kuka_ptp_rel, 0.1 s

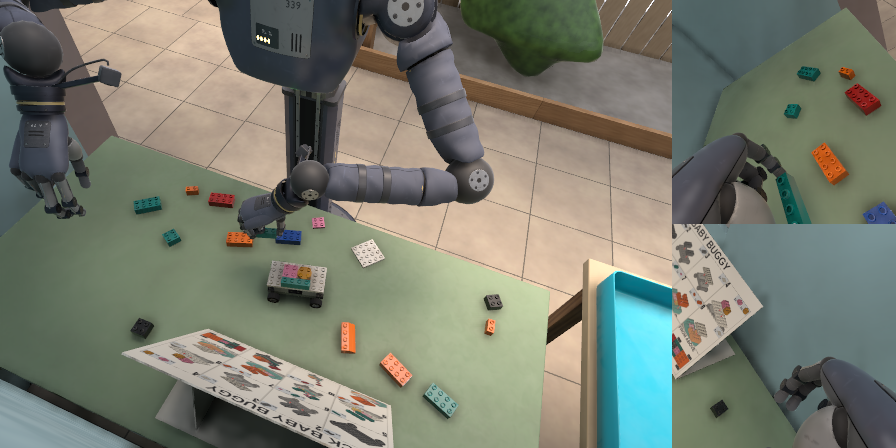R joints 77 59 -73 118 64 -69 40, 527 -200 334, 1 0 -100, 94 35 1, 44, tips 15 17 124, 24 76 125, 6 77 125, -10 41 66, -21 39 60. L joints 35 41 -68 121 51 -57 -6, 358 34 121, 0 0 -100, -25 97 0, 40, tips 15 -8 124, 15 -81 126, 6 -45 63, -10 -42 56, -22 -41 51. Torso joints 756. Base. Camera 831 290 883, -58 -11 -81, -29 96 8

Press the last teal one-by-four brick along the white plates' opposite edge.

R: PTP_REL {A1 0.03, A2 -0.03, A3 0.00, A4 0.07, A5 -0.03, A6 -0.07, A7 0.08}
L: PTP_REL {A1 -0.17, A2 4.04, A3 0.68, A4 -0.22, A5 4.25, A6 2.52, A7 -4.94}
L: GRIP(24.9)
